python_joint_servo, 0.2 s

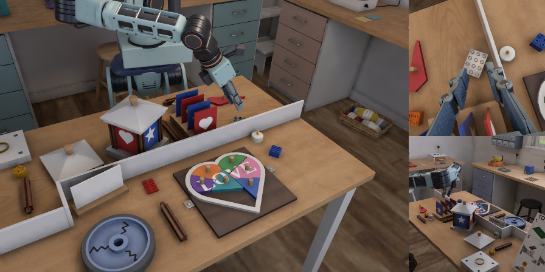R joints 47 78 89 109 122 -62 -46, 465 200 117, -9 50 -86, 98 19 1, 33. Torso joints 330. Base. Camera 1282 -181 674, -74 26 -62, 30 95 4
arm.servo_j([0.817, 1.353, 1.551, 1.906, 2.138, -1.075, -0.795])
arm.gripper.move(0.033)
torso.move(0.330)
base.move(0.000, 0.000, 0.000)

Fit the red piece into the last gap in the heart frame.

arm.servo_j([0.796, 1.387, 1.576, 1.938, 2.148, -1.140, -0.894])
